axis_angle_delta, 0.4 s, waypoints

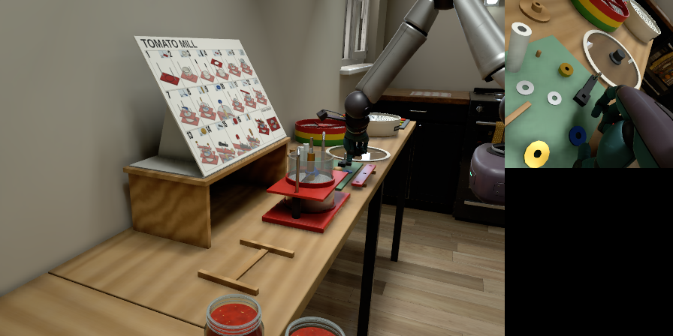R 496 -147 34, 0 0 -100, 22 -98 0, 25, tips 17 20 106, 17 75 107, 6 44 74, -10 40 66, -22 39 60. Base. Camera 195 1102 395, 44 -85 -29, -89 -46 0

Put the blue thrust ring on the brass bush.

position: -0.2 0.2 -3.0; rotation: -0.45 0.89 0.00 0.5; gripper: 2.5; thumb: 0.0 -0.1 0.0; index: 0.0 0.0 0.0; middle: 0.0 0.0 0.0; little: 0.0 0.0 0.0
base: 0.0 0.0 0.0
